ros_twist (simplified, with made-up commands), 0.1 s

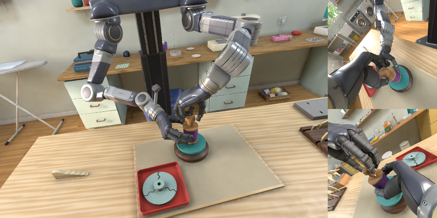R 531 25 104, 37 86 -34, 92 -40 0, 46, tips 16 16 124, 25 77 125, 7 77 125, -10 43 56, -22 41 51. L 533 30 174, 0 1 -100, 45 89 1, 36, tips 16 -21 124, 24 -73 125, 6 -73 125, -10 -39 64, -22 -40 58. Base. Camera 979 -119 542, -82 11 -57, 20 97 -11

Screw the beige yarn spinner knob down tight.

right_twist: {linear: {x: 0.000, y: 0.000, z: 0.000}, angular: {x: 0.00, y: 0.00, z: 0.00}}
right_gripper: {position: 0.031}
right_thumb: {thumb_x: 0.000, thumb_y: 0.000, thumb_z: 0.000}
right_index: {index_x: 0.000, index_y: 0.000, index_z: 0.000}
right_middle: {middle_x: 0.000, middle_y: 0.000, middle_z: 0.000}
right_ring: {ring_x: 0.000, ring_y: 0.000, ring_z: 0.000}
right_little: {little_x: 0.000, little_y: 0.000, little_z: 0.000}
left_twist: {linear: {x: 0.000, y: 0.000, z: 0.000}, angular: {x: -0.02, y: 0.03, z: 2.01}}
left_gripper: {position: 0.037}
left_thumb: {thumb_x: 0.000, thumb_y: 0.000, thumb_z: 0.000}
left_index: {index_x: 0.000, index_y: 0.000, index_z: 0.000}
left_middle: {middle_x: 0.000, middle_y: 0.000, middle_z: 0.000}
left_ring: {ring_x: 0.000, ring_y: 0.000, ring_z: 0.000}
left_little: {little_x: 0.000, little_y: 0.000, little_z: 0.000}
cmd_vel: {linear: {x: 0.000, y: 0.000}, angular: {z: 0.00}}
